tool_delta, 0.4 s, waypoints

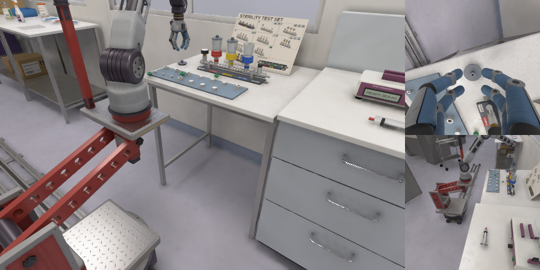R -134 357 1493, 0 100 -1, 78 1 62, 34, tips 18 -25 147, 18 25 147, -18 24 147, -18 -24 147. Base. Camera 1316, 0 55 83, 100 0 0

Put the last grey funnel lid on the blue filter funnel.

R501503558500500500490t500506500i500493499m500494499r500506499
